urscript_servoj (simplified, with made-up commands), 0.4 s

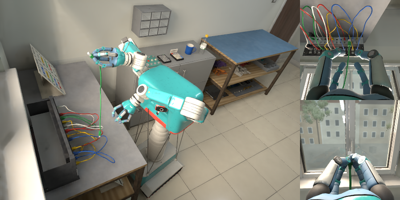R joints 150 25 -96 57 43 -75 -144, 578 -19 688, 93 -24 28, 2 -73 -68, 2, tips 0 0 121, 6 0 124, 0 15 123, -15 0 123. L joints 136 46 -95 115 81 -64 47, 472 16 277, 69 -17 -71, -33 80 -51, 36, tips 0 25 123, 25 0 123, 0 -25 123, -25 0 123. Torso joints 295. Base. Camera 992 663 1164, -58 -49 -66, -73 67 14
right: servoj([2.6173, 0.4409, -1.6812, 0.9974, 0.7452, -1.3094, -2.5212])
right: rq_move(251)
right: set_thumb([0.000, 0.000, 0.121])
right: set_index([0.006, 0.000, 0.124])
right: set_middle([0.000, 0.015, 0.123])
right: set_ring([-0.015, 0.000, 0.123])
left: servoj([2.3804, 0.7947, -1.6663, 2.0121, 1.4152, -1.1214, 0.8289])
left: rq_move(182)
left: set_thumb([0.000, 0.025, 0.123])
left: set_index([0.025, 0.000, 0.123])
left: set_middle([0.000, -0.025, 0.123])
left: set_ring([-0.025, 0.000, 0.123])
set_torso([0.295])
set_base([0.000, 0.000, 0.0000])

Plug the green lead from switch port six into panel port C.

right: rq_move(255)
right: set_thumb([0.000, 0.016, 0.109])
right: set_index([-0.025, 0.000, 0.099])
right: set_middle([0.000, -0.013, 0.104])
right: set_ring([0.013, 0.000, 0.104])
left: rq_move(183)
set_base([0.000, 0.000, 0.0002])
